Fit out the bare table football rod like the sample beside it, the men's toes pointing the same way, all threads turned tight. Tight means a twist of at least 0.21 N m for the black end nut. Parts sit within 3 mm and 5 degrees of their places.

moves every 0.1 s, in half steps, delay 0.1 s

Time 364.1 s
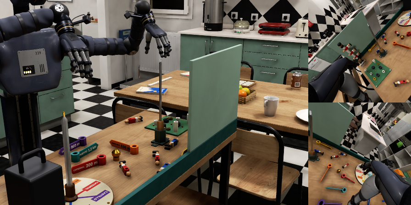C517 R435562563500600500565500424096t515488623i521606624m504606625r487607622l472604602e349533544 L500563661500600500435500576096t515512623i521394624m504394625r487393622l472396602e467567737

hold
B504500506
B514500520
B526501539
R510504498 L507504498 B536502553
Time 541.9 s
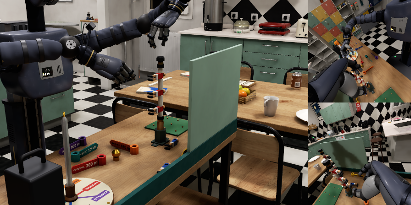C517 R475566561543564563582500443026t515518625i515575625m506544574r490540566l479539560e359542513 L504545613490599509568500573044t515483625i524424625m507424625r490460566l479461560e490533682

hold
hold
hold
hold
hold
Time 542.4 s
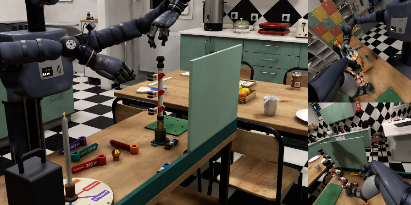C517 R475566561543564563582500443026t515518625i515575625m506544574r490540566l479539560e359542513 L504545613490599509568500573044t515483625i524424625m507424625r490460566l479461560e490533682

done
